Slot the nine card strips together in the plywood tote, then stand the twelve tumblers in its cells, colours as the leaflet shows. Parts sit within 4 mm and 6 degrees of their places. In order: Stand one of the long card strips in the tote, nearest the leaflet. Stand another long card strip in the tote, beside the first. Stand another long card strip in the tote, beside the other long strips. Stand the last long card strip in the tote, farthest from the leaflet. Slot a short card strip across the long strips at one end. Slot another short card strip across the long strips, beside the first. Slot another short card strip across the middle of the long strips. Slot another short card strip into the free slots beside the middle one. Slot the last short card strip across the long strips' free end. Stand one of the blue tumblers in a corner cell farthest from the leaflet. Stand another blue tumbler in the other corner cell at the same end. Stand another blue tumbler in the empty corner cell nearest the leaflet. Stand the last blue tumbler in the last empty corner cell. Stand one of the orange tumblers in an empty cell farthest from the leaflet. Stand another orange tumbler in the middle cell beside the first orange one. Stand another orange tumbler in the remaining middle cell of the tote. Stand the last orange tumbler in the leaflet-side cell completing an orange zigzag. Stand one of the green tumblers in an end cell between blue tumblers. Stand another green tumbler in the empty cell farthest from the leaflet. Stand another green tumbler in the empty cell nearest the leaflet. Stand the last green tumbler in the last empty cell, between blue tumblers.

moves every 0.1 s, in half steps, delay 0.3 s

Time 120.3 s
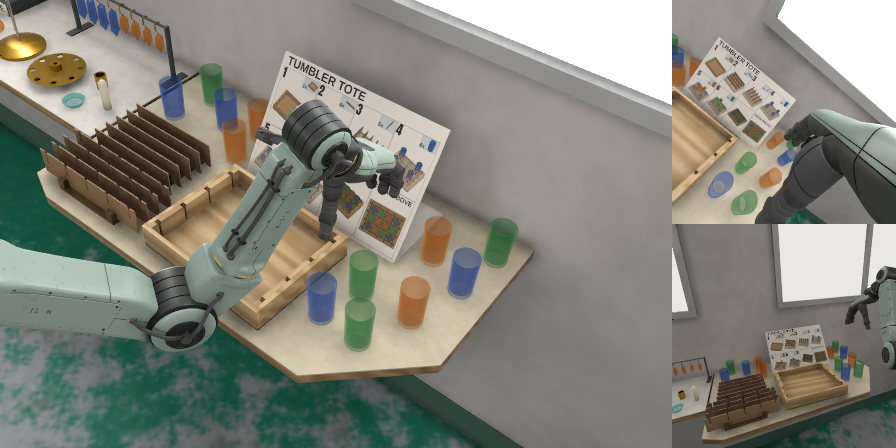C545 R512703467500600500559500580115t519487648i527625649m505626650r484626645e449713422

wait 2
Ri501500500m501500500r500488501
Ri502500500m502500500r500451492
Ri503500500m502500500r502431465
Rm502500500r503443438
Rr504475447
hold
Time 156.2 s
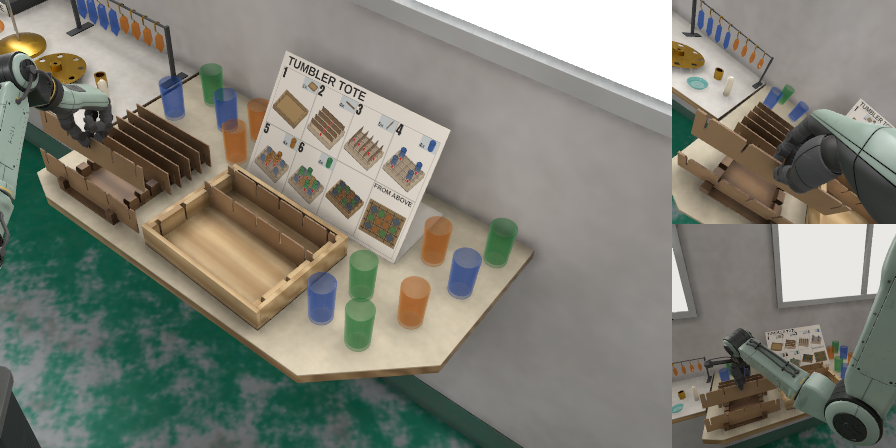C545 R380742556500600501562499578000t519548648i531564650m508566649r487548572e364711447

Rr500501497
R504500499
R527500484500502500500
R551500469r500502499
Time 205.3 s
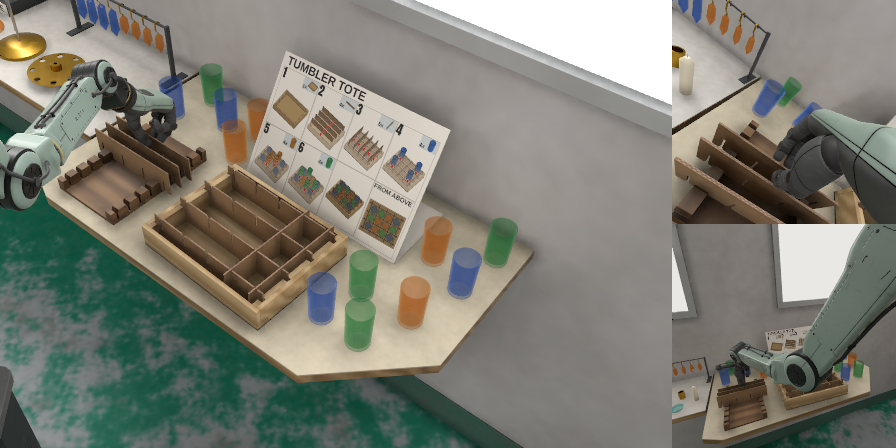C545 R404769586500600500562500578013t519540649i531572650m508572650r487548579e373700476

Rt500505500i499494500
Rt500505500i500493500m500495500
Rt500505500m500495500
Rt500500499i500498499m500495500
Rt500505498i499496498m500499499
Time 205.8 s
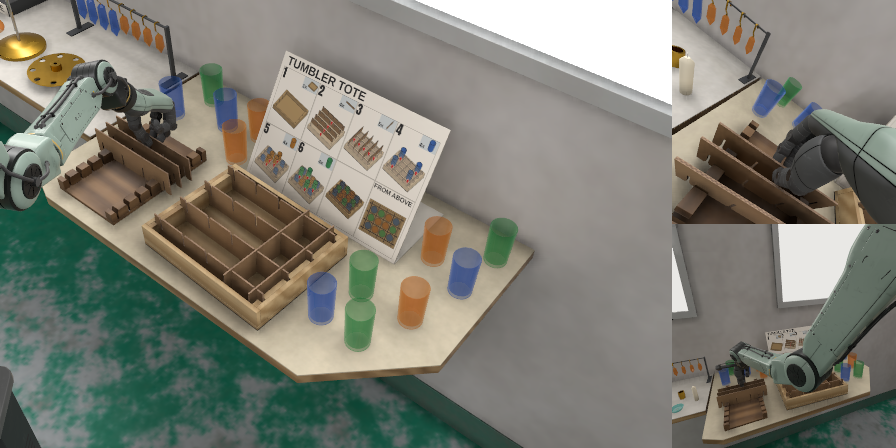C545 R404769586500600500562500578004t520544649i531567651m508568650r487548579e373700476

Rt501511496i498495497m500498497r500500497
R500498500t502515495i498494498m500497497r500500496
R500486500
R500470500t501512496i499493498r500500497
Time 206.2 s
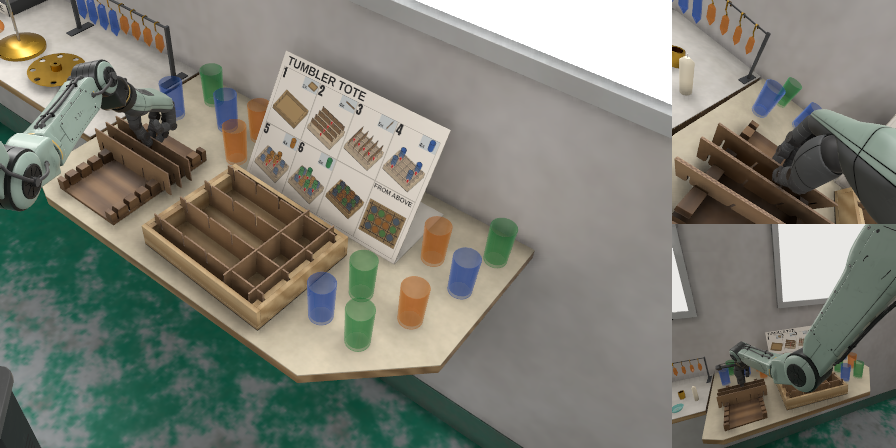C545 R404769586500600500562500578000t519545649i531564650m508564650r487548579e373700476

R500448500i499492497r500500497
R500430500r500500497
R500420500r500501497
R500418500
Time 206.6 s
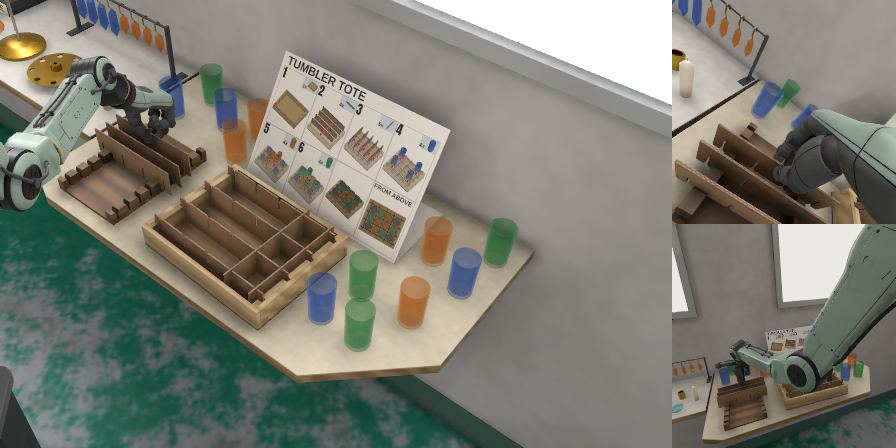C545 R404764586500600500562500578000t520547648i531564650m508565649r487548574e373700475

R501428502t502512496i498494498m499495498r500501497
R501446502
R500472500r500501498
R500492500
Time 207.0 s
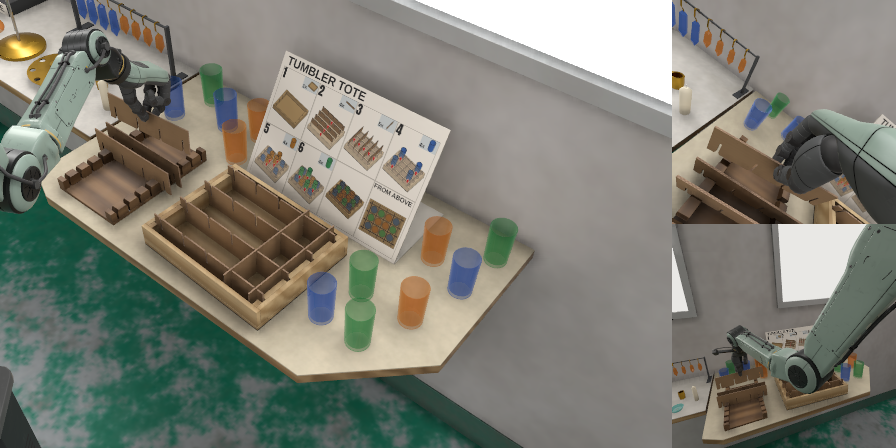C545 R404747586500600501562499578000t519547648i531563650m508565649r487549571e373700476

Rr500502499
hold
R503500497500502500500
R514500484500512500500
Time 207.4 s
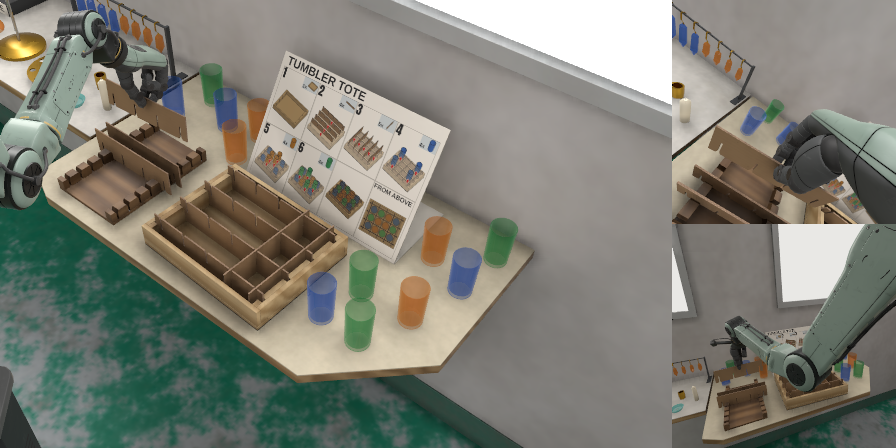C545 R404741586500600500562500578000t519547648i531564650m508565649r487551568e373699477

R526500468502522499500
R535500455501530498500
R542498449501534498500
R544500448501536498500
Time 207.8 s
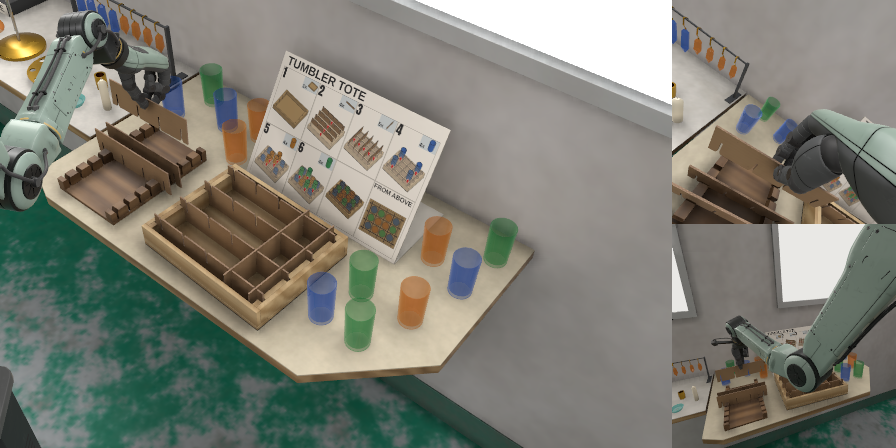C545 R407741583500600501569499572000t519547648i531564650m508565649r487552568e373701474

R544502448501538498500
R544502448501538498500
R546500448501536498500
R545500446499536498500
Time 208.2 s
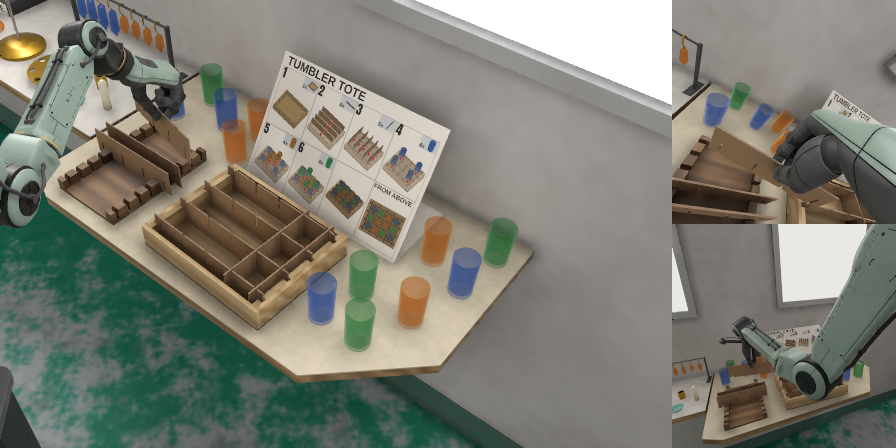C545 R416741571502600502586497551000t519547648i531564650m508565649r487552568e373704469

R543500446499538498500
R544500448499538498500
R544500448499536498500
R544500448501536498500
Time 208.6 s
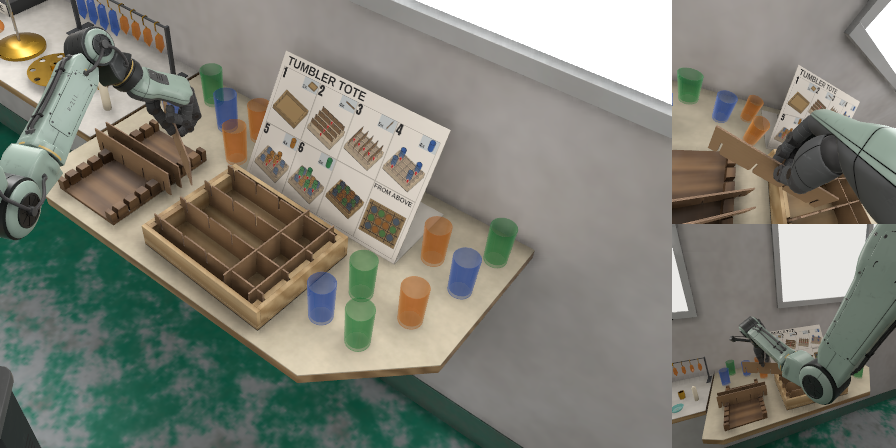C545 R425741561504600503596496528000t519547648i531564650m508565649r487552568e374705465

R544500448501538498500
R544500448499538498500
R544500448499536498500
R544500448501536498500
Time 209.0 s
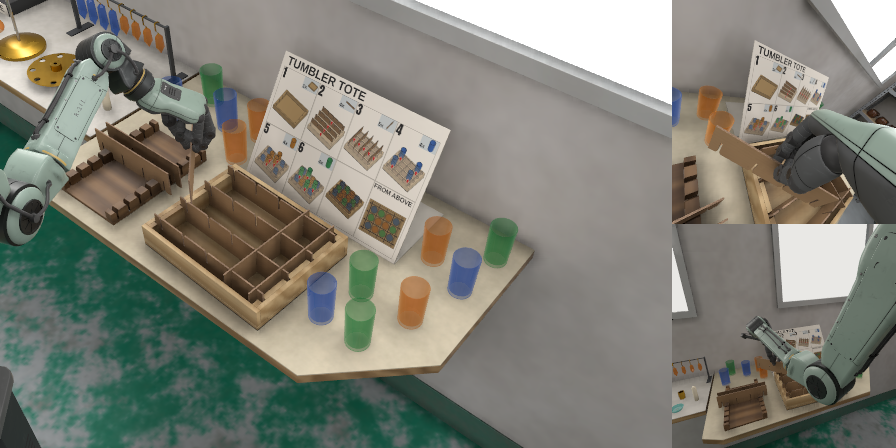C545 R436741547506600503600494495000t519547648i531564650m508565649r487552568e376706463

R544500448501536498500
R544500448499536498500
R544500448499536498500
R544502448501538498500
